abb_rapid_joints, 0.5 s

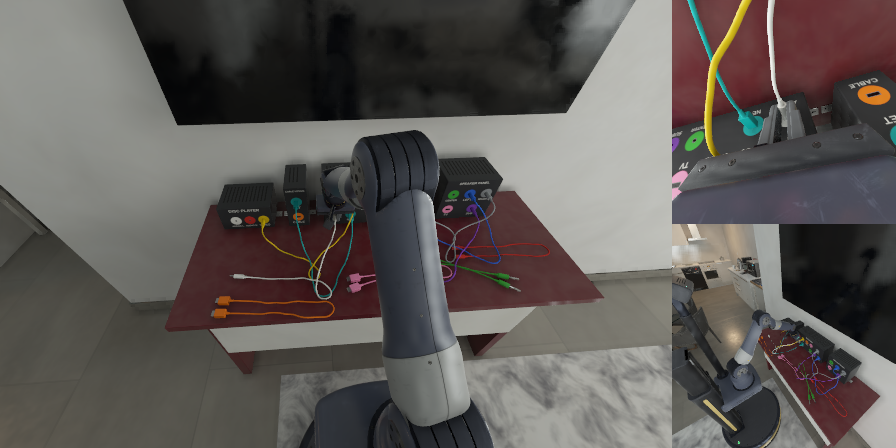R joints -10 48 74 -7 36 16, 654 87 54, 37 -1 -93, 3 100 0, 11. Torso joints 403. Base. Head -6 46. Camera 22 146 676, 69 -7 -72, -10 -100 0
MoveAbsJ [-9.8,48.2,74.4,-7.0,36.3,16.4], vmax, fine, tool0;
g_MoveTo 10.9;
Set_torso [402.6];
Set_base [0.0,0.0,0.0];
Set_head [-5.7,45.7];

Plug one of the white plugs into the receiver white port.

MoveAbsJ [-9.8,48.1,74.6,-7.1,36.3,16.5], vmax, fine, tool0;
g_MoveTo 21.9;
